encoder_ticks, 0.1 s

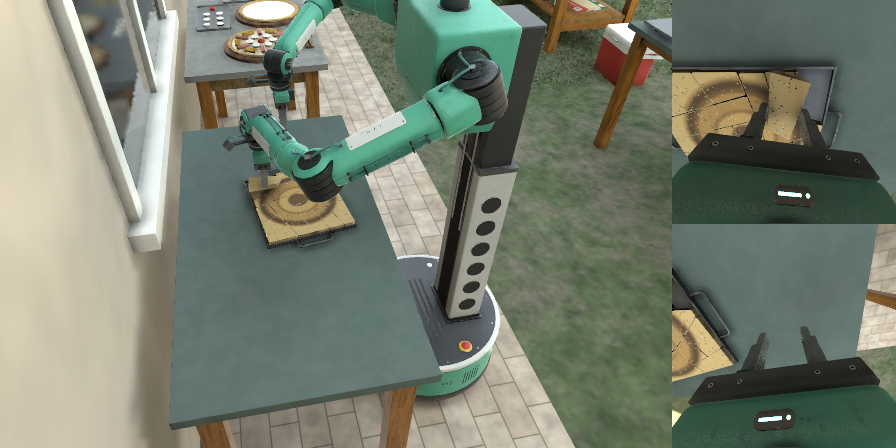R joints 76 67 -100 117 -105 73 53, 472 -344 107, 0 1 -100, 0 -100 -1, 48. L joints 67 6 -89 79 68 -85 72, 562 -81 67, -1 0 -100, -3 -100 0, 46. Torso joints 775. Base. Camera 577 1217 1039, -13 -73 -67, -98 19 -1
2917,2812,915,3378,851,2874,2647,48,2811,2111,1038,2943,2821,1085,2871,46,775,0,0,2048

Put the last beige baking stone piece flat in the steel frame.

2917,2811,915,3379,850,2875,2649,48,2801,2045,1049,2867,2803,1084,2977,36,775,0,0,2048
